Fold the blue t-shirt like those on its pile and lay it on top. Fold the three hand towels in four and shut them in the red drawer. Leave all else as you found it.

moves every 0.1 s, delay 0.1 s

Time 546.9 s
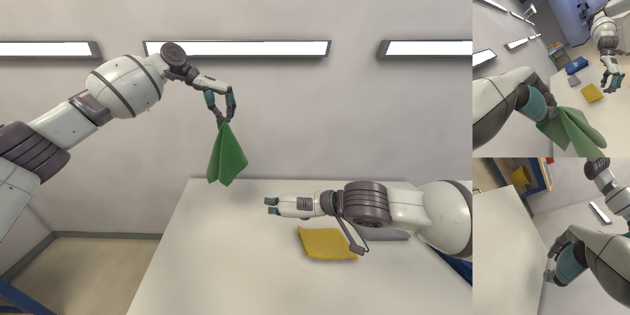C530 R540609349493575565401486505033t521531653i530584655m506585654e666546260 L490544403526597502404526493000t521455653i529436655m510436657e389542323 E500530

hold
hold
hold
hold
hold
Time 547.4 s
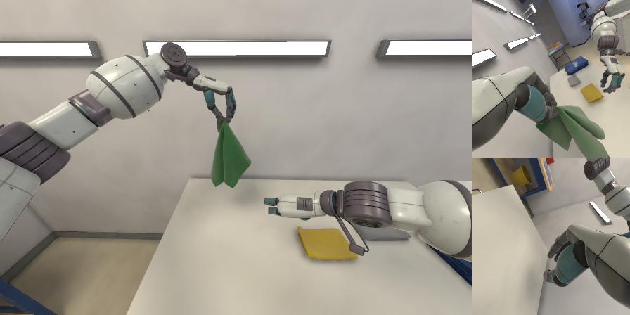C530 R540609349493575565401486505033t521531653i530584655m506585654e666546260 L491544403526597502404526493000t521455653i529436655m510436657e389542323 E500530

hold
hold
hold
hold
hold
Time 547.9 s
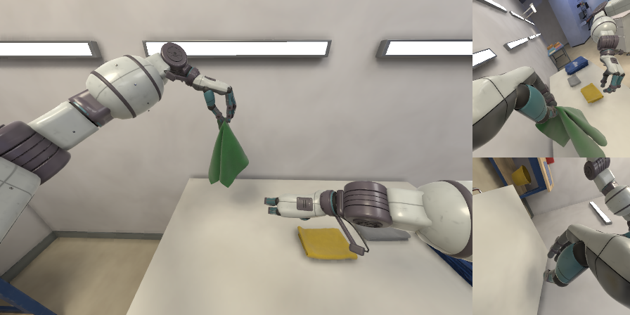C530 R540609349493575565401486505033t521531653i530584655m506585654e666546260 L491544403525597502404526493000t521455653i529436655m510436657e389542323 E500530

hold
hold
hold
hold
hold
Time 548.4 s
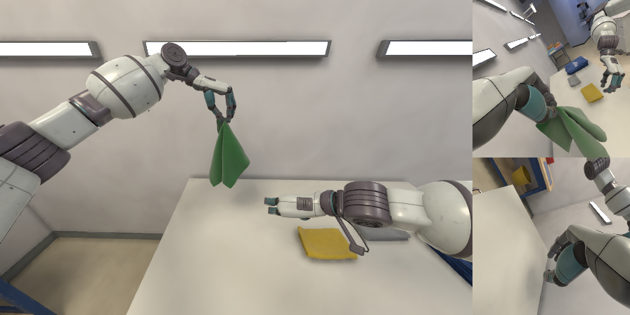C530 R540609349493575565401486505033t521531653i530584655m506585654e666546260 L491544403525597502404526493000t521455653i529436655m510436657e389542323 E500530

hold
hold
hold
hold
hold
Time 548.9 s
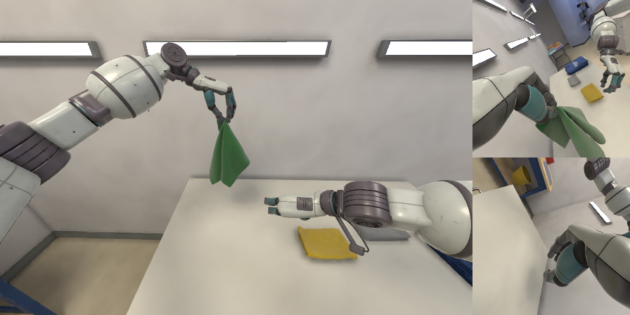C530 R540609349493575565401486505033t521531653i530584655m506585654e666546260 L491544403525597502404526493000t521455653i529436655m510436657e389542323 E500530

hold
hold
hold
hold
hold
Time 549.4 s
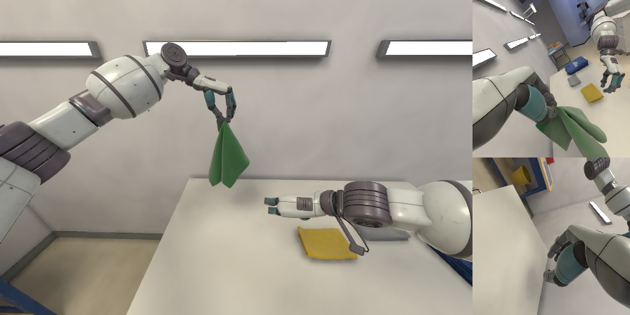C530 R540609349493575565401486505033t521531653i530584655m506585654e666546260 L491544403525597502404526493000t521455653i529436655m510436657e389542323 E500530

hold
hold
hold
hold
hold
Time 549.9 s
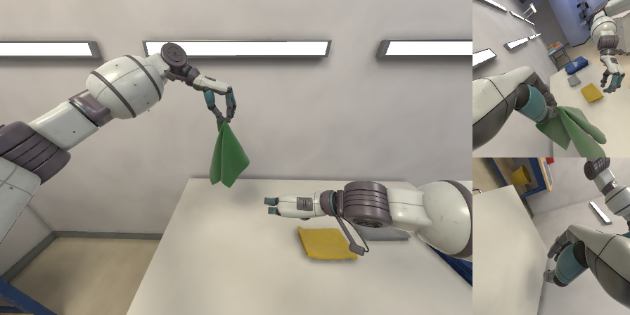C530 R540609349493575565401486505033t521531653i530584655m506585654e666546260 L491544403525597502404526493000t521455653i529436655m510436657e389542323 E500530

hold
hold
hold
hold
hold
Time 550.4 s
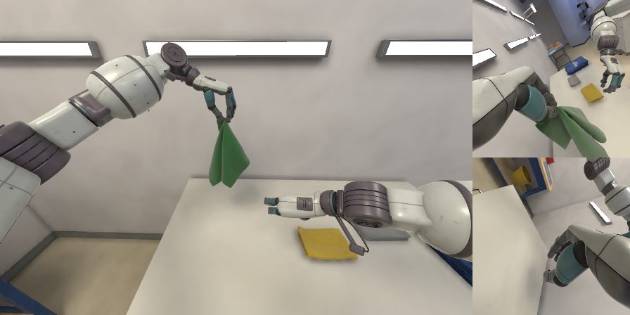C530 R540609349493575565401486505033t521531653i530584655m506585654e666546260 L491544403526597502404526493000t521455653i529436655m510436657e389542323 E500530

hold
hold
hold
hold
hold
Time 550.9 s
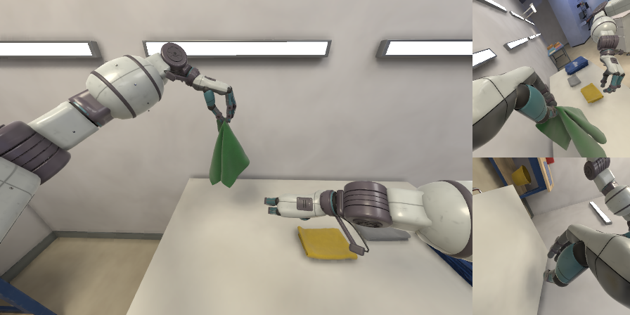C530 R540609349493575565401486505033t521531653i530584655m506585654e666546260 L491544403525597502404526493000t521455653i529436655m510436657e389542323 E500530

hold
hold
hold
hold
hold
hold
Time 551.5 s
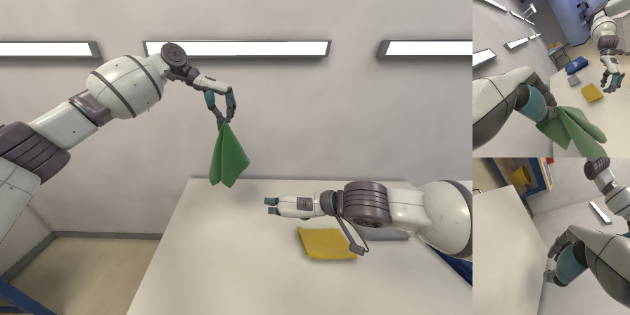C530 R540609349493575565401486505033t521531653i530584655m506585654e666546260 L491544403526597502404526493000t521455653i529436655m510436657e389542323 E500530

hold
hold
hold
hold
hold
hold
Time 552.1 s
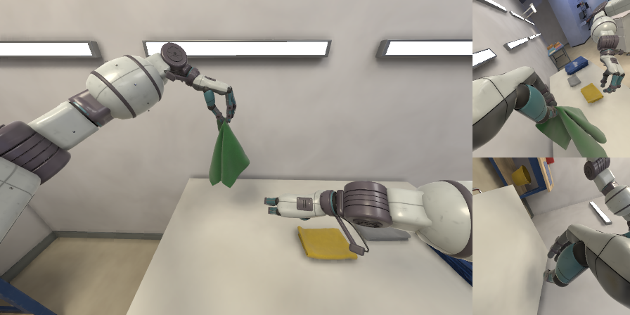C530 R540609349493575565401486505033t521531653i530584655m506585654e666546260 L491544403526597502404526493000t521455653i529436655m510436657e389542323 E500530

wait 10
R501500500
R502500500499500500500
R504501501499501501500
R505501501498502501500
R507501501498503501500
R509500501498503502500
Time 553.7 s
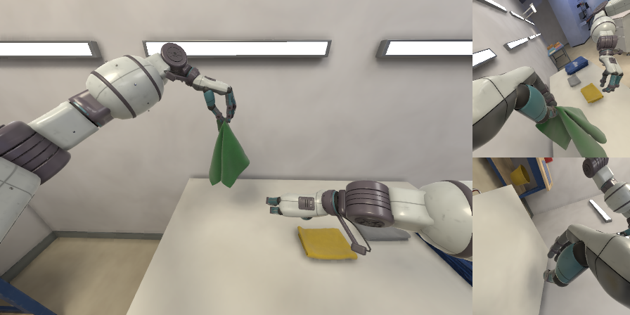C530 R542609349493577564401485507033t521531653i530584655m506585654e667546259 L491544403526597502404526493000t521455653i529436655m510436657e389542323 E500530

R511501501497504502500
R512501501496504502500e502496492
R514501502496505503500e503494490
R515501502496506504500e503494489
R516502501495506504500e503498488
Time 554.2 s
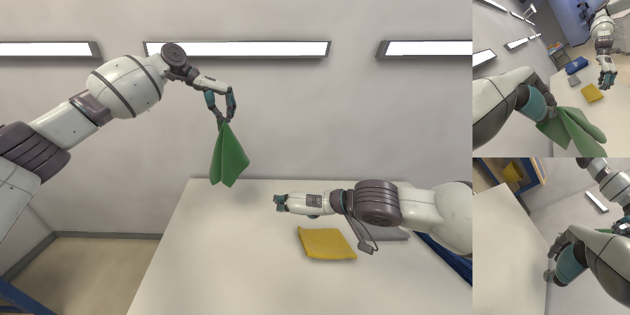C530 R548610350494580559403481516033t521531653i530584655m506585654e668545254 L491544403526597502404526493000t521455653i529436655m510436657e389541323 E500530

R517500502495507504500e504499486
R518501501495508505500e504498485
R519502501495508506500e504499484
R520501502494508507500e505501482
R520500502494508507500e504500483
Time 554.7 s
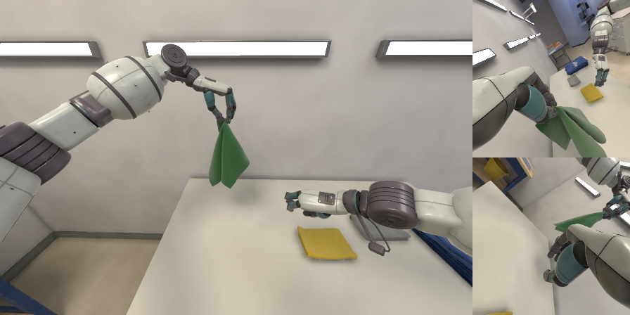C530 R558611351494585552409474531033t521531653i530584655m506585654e670544246 L491544403526597502404526493000t521455653i529436655m510436657e389542323 E500530

R520502500494509508500e504505481
R520500501494510509500e504506480
R520501501494510510500e504505481
R519502501494510510500e503507481
R518502501494510511500e504511481
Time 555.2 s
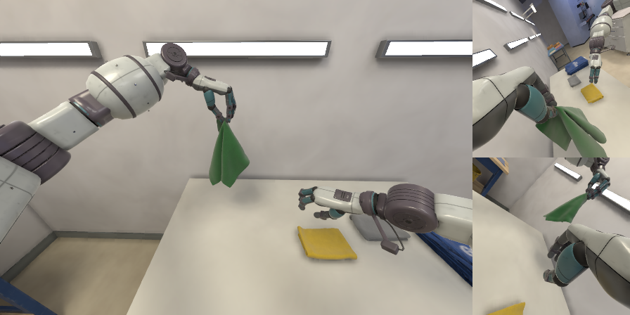C530 R568612351487589543421464550033t522531653i530584655m506585654e672546236 L491544403526597502404526493000t521455653i529436655m510436657e389542323 E500530

R518501501494510512500e502511480
R517501501494510513500e502513481
R515501501494511514500e501514482
R513503501494510515500e499516484
R512502503494510516500e499517484
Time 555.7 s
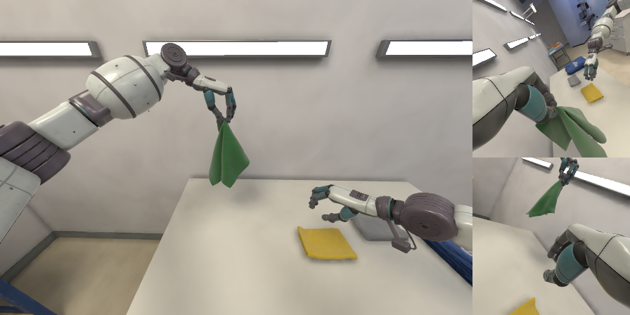C530 R576612351473589536443454568033t522531653i530584655m506585654e673552226 L491544403526597502404526493000t521455653i529436655m510436657e389541323 E500530

R510502504495510516500e498522485
R507502504495509516500e498524487
R506505504494509518500e497527489
R504506505494509519500e496528492
R502504506494508518500e496528492
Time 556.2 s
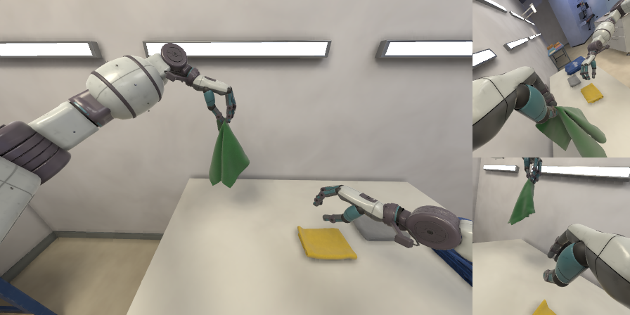C530 R580614353452581533471449581033t521531653i530584655m506585654e673563219 L491544403525597502404526493000t521455653i529436655m510436657e389542323 E500530

R500503507495507517500e495526496
R498504507495507517500e495526497
R495503508495507518500e494527499
R493503509495506518500e494525502
R492503510495505517500e494523504
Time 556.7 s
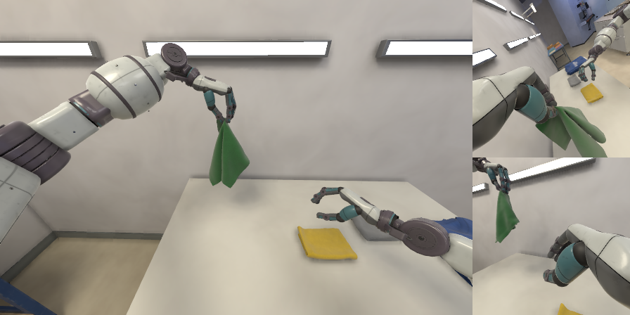C530 R578615357432565533498453588033t521531653i530584655m506585654e670577217 L491544403525597502404526493000t521455653i529436655m510436657e389542323 E500530

R490504510495504517500e493524506
R489503511495503517500e492524508
R487503511495503516500e492522509
R485502511496503515500e492521511
R485501511496502515500
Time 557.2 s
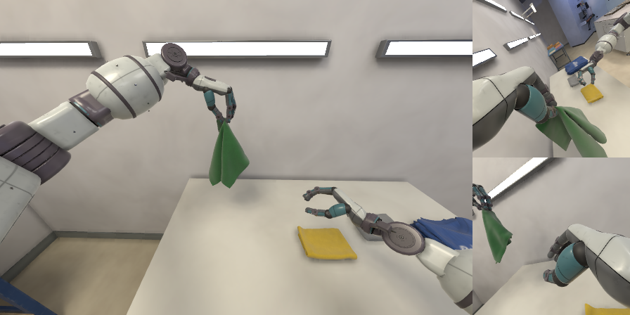C530 R571615363416544532517465592033t522531653i530584655m506585654e666591221 L491544403525597502404525493000t521455653i529436655m510436657e389542323 E500530

R484502511495502514500
R483500511495501513500
R483499511496501512500
R482502509495501512500
R483499510496500511500
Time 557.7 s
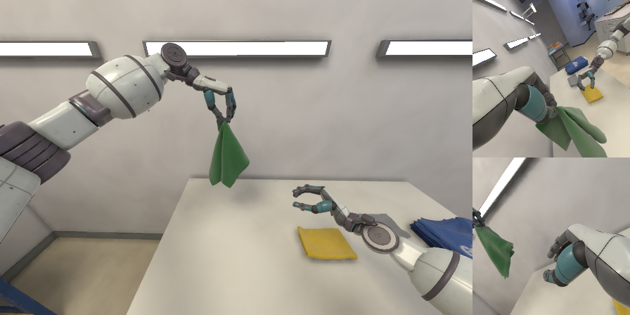C530 R561615369408525531526479594033t521531653i530584655m506585654e661602228 L491544403525597502404525493000t521455653i529436655m510436657e389542323 E500530

R483499510496500510500
R483500508496500509500
R485499508497500508500
R485501507497499508500
R486499507497499507500
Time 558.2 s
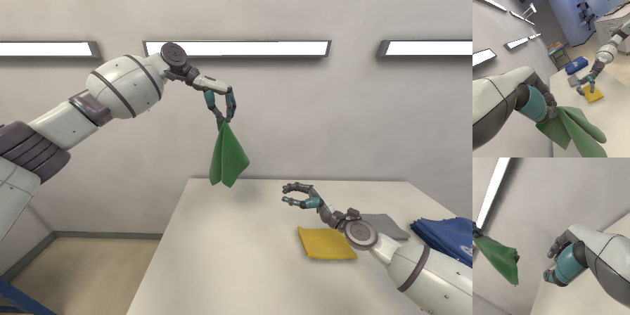C530 R552614373405510529528490595033t521531653i530584655m506585654e657607236 L491544403525597502404526493000t521455653i529436655m510436657e389542323 E500530

R487498506497500506500
R489498505497500505500
R490500504498499504500e496503508
R492500503498499503500e495506506
R494500503e497503505
